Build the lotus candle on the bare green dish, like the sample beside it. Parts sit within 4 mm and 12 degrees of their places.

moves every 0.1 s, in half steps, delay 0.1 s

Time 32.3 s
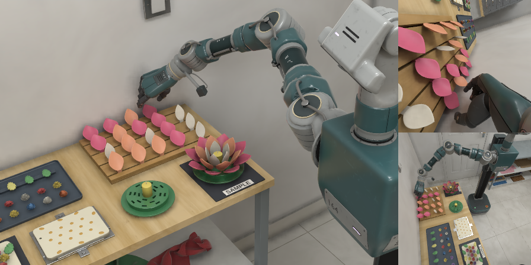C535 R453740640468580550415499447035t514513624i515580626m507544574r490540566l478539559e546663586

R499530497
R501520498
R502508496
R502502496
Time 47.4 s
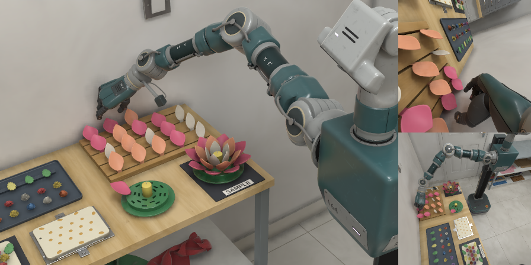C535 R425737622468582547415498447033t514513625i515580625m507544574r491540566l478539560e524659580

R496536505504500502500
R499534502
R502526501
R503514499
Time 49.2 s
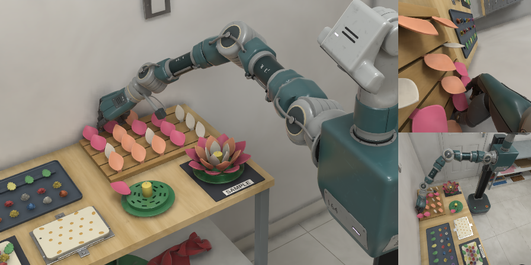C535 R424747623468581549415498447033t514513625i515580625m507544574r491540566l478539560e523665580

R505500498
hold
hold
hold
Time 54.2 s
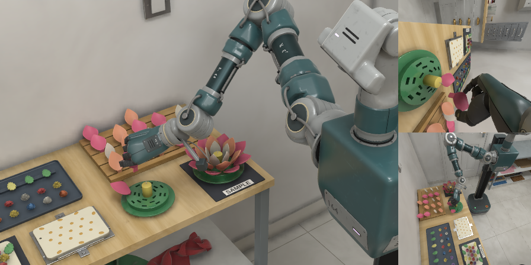C535 R448730557451561562421500438027t515518624i515575625m507545564r490542557l478541552e538643580

hold
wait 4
R501500498t502508499r500501500
R498500499
hold
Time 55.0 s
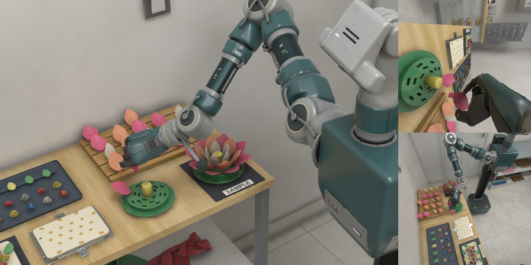C535 R447730557451561562421500438027t516518624i515575625m507545564r490542557l478541552e538643580

R501498498
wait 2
R503500499
R503504499501498498500t499507499
R500512500502496496500
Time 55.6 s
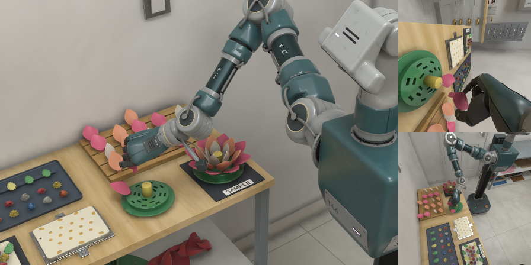C535 R447731557451561562421500438027t516518624i515575625m507545564r490542557l478541552e538643580

R499520502500496496500
R499530502
R501534498499498497500
R501530498
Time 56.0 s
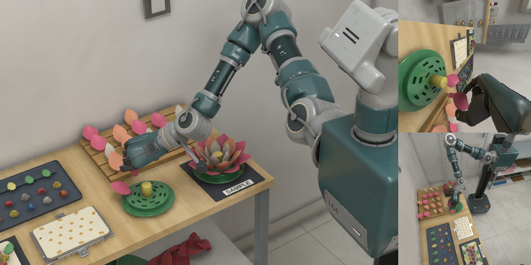C535 R447736557451563561423502436027t515518624i515575625m507545564r490542557l478541552e536647581

R503526499
R501516498
R501506498
hold
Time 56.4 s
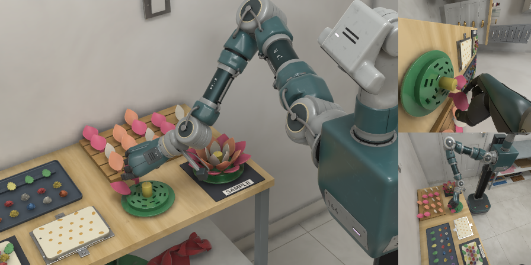C535 R447741557451563560423502436027t515518624i515575625m507545564r490542557l478541552e534649581

hold
hold
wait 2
R503500497503500503500
R506504496502502505500
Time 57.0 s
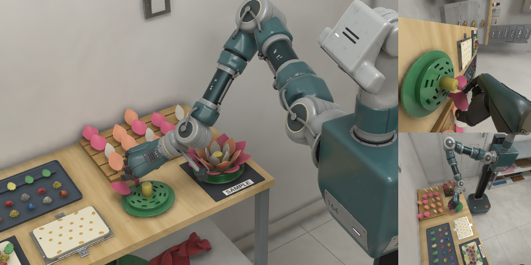C535 R447741557451563561423502436027t515518624i515575625m507545564r490542557l478541552e534650581

R506506496500502504500
R503508497
hold
hold
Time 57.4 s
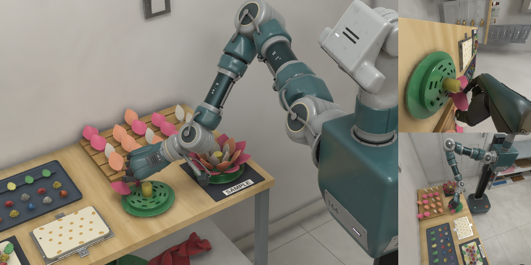C535 R448743557450561561423501437027t515518624i515575625m507545564r490542557l478541552e533651582

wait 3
R501500498
hold
R501502498
R503502499
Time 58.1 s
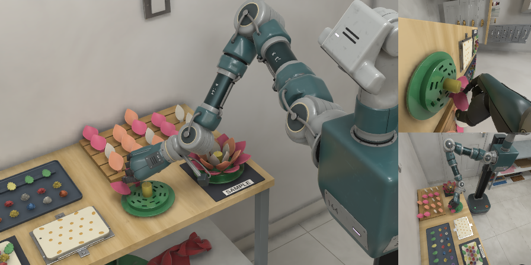C535 R448743557450561561423501437027t515518624i515575625m507545564r490542557l478541552e533652582

Rt500504500i500496500
Rt501500500i500499500
Rt500499500i500501500
Rt500498500i500502500
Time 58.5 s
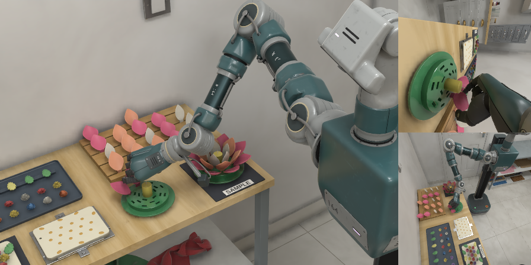C535 R448743557450561561423501437028t515517625i515576626m507545564r490542557l478541552e533652582

Rt500498500i500502500
Rt500497500i500503500
Rm500499503r500500502l500500502
Rm500499505r500500503l500499504
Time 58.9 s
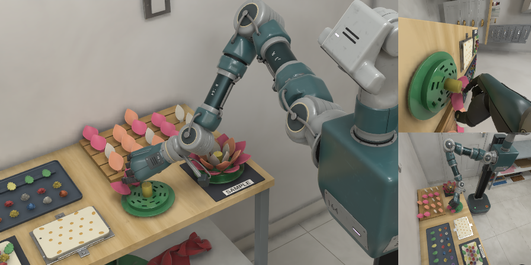C535 R448743557450561561423501437032t515515625i515579626m507545564r490542558l478541552e533652582

Rm500500506r500500504
Rm500500506r500498506l501498503
Rm500500505r500498504l501499503
Rr500499503l501499503
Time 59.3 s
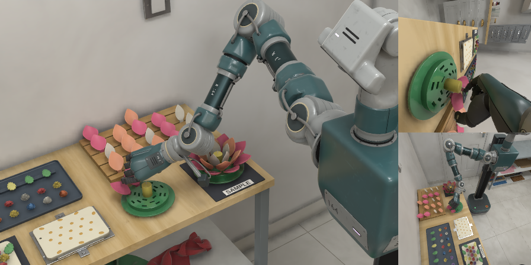C535 R448743557450561561423501437033t515514625i515580626m507544572r490541563l478540557e533652582

Rr500500502
R501500498
hold
R501498498
R503496499
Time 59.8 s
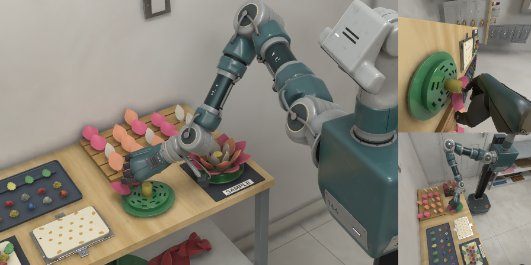C535 R448743557450561561423501437033t515514625i515580626m507544574r490540566l479539559e533652582

R503490499
R501482498
R501474498
R503470497
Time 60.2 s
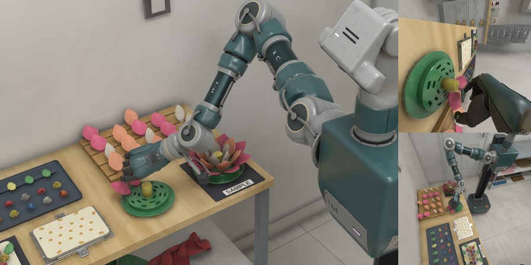C535 R447741557450561561423501437033t515514625i515580626m507544574r490540566l479539559e534651582

R500468500
R498472504
R490480517498502499500t500499500i500501500
R477486533495502498500
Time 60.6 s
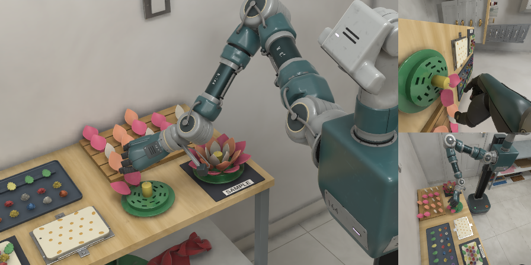C535 R447735558451562561423501437033t515514625i515580626m507544574r490540566l479539559e537646581

R462492556492504494500
R451496577490504493500
R441496590488504493500
R437496594485506494500
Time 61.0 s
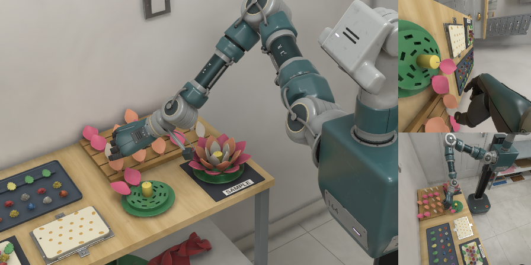C535 R436734575456569558420500439034t515513625i515580626m507544574r490540566l479539559e536645580

R435494598485506494500
R434494600485506494500
R436494596486506492500
R436494592487506494500
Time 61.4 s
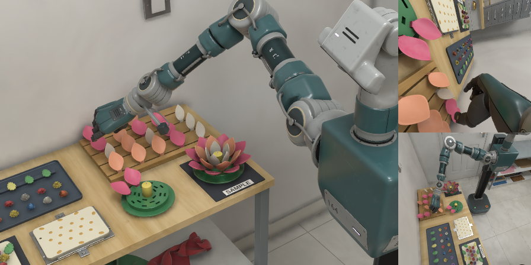C535 R422734596463578551418499443034t515513625i515581626m507544574r490540566l479539559e525646577

R445496581489506495500e437544485
R458502565491504496500e449554491
R475504546495502498500e465550495
R490506524498502499500
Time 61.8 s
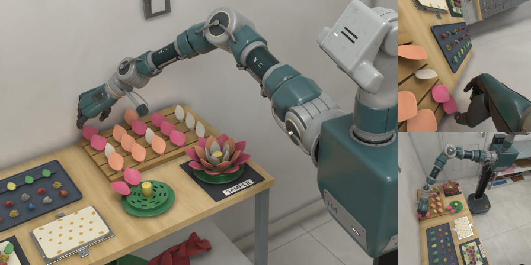C535 R412735610468583546416497446034t515513625i515581626m507544574r490540566l479539559e514655574

R499504508
hold
R505498498
hold
hold
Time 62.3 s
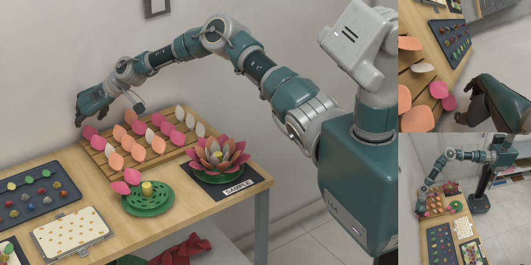C535 R411736612468582547416497446034t515513625i515581626m507544574r490540566l479539559e513657574

hold
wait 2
R509496495
R511496496
hold
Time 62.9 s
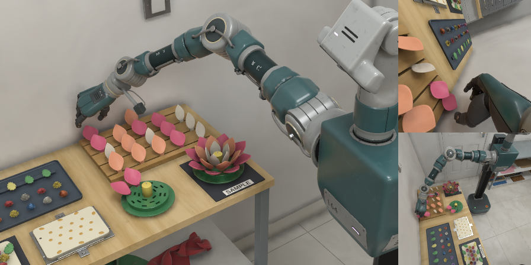C535 R412736612468582547416497446034t515513625i515581626m507544574r490540566l479539559e513656575

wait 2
R504498500
R502502501
R499512502502500501500
R498520505504500502500
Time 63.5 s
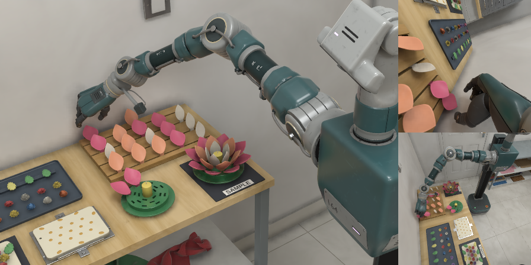C535 R412737612468582547416498446034t515513625i515581626m507544574r490540566l479539559e513658575

R498528505504502502500
R498534504
R502530501502500501500
R507524499
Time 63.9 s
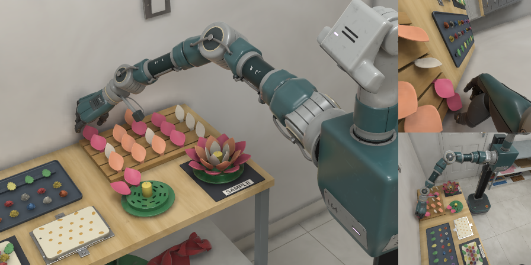C535 R410744614468581549415498447034t515513625i515581626m507544574r490540566l479539559e511665575

R506512496
hold
R507496494
hold
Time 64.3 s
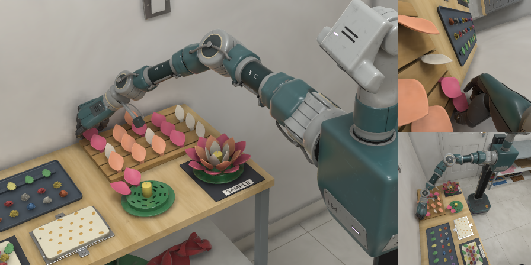C535 R410747614468581549415498447034t515513625i515581626m507544574r490540566l479539559e511667575

hold
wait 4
R509492495
hold
hold
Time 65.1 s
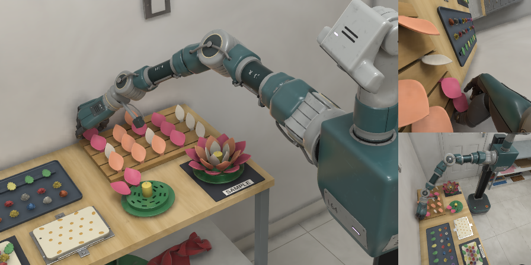C535 R410747614468581549415498447034t515513625i515581626m507544574r490540566l479539559e511667575

hold
R510496498t500503500i500497500
R510498498t501506499i501494499m500500498r500500498l500500498
R510498498t500505500i500496500m500500501r500499500l500500501
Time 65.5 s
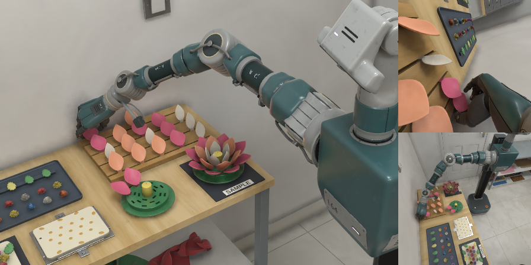C535 R410747614468581549415498447030t515515624i515578625m507544573r490540566l479539559e511667575

Rt500504500i500496500l500500501
Rt500501500m500500501r500500501l500500501
Rt501505499i501493499m500500497r500501498l500501498
Rt501506499r500500497l501500497
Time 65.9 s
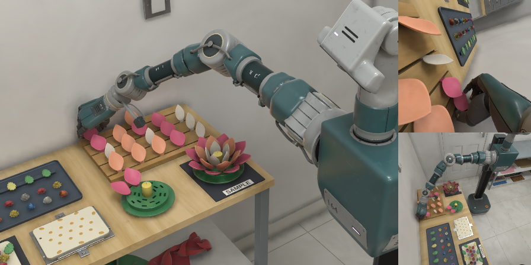C535 R410747614468581549415498447027t515517624i515575625m507544573r490540565l478539559e511667575

Rt500508499i501492499m500500497r500500497l501501497
R508494497504500502500m500500497r500500497l501501498
R509492495505500504500m500500497r500500497l500500498
R509488495505500504500m500500497r500500497l500500498
